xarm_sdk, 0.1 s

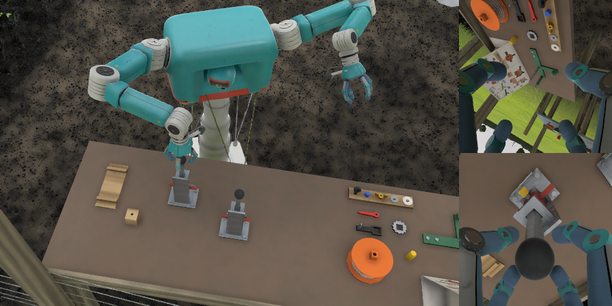R 470 -251 1096, 0 0 -100, 92 -39 0, 46, tips 0 -29 123, 29 0 123, 0 30 123, -29 0 123. L 404 431 1192, 69 19 -70, -68 -17 -71, 74, tips 0 44 123, 43 0 123, 0 -43 123, -43 0 123. Base. Camera 1355 -384 2458, -53 19 -83, 25 97 5
right.set_servo_cartesian([469.8, -250.7, 1096.1, 179.9, -0.3, 66.9])
right.set_gripper_position(307)
right.move_thumb(0.0, -29.3, 123.0)
right.move_index(29.2, 0.0, 123.2)
right.move_middle(0.0, 29.7, 122.8)
right.move_ring(-29.3, 0.0, 123.0)
left.set_servo_cartesian([404.2, 431.4, 1192.2, -134.8, 0.6, -75.4])
left.set_gripper_position(498)
left.move_thumb(0.0, 43.8, 123.0)
left.move_index(43.2, 0.0, 122.8)
left.move_middle(0.0, -43.5, 123.1)
left.move_ring(-43.5, 0.0, 122.9)
base.move(0.0, 0.0, 0.0)

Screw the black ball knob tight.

right.set_servo_cartesian([470.2, -251.3, 1095.9, 179.9, -0.3, 96.9])
right.set_gripper_position(309)
right.move_thumb(0.0, -29.2, 122.5)
right.move_index(29.1, 0.0, 123.4)
right.move_middle(0.0, 30.0, 122.8)
right.move_ring(-29.2, 0.0, 122.6)
left.set_servo_cartesian([404.3, 431.3, 1192.2, -134.8, 0.6, -75.4])
left.set_gripper_position(502)
left.move_thumb(0.0, 44.0, 123.0)
left.move_index(43.6, 0.0, 122.8)
left.move_middle(0.0, -43.6, 123.0)
left.move_ring(-43.0, 0.0, 123.2)
base.move(0.1, 0.0, 0.0)
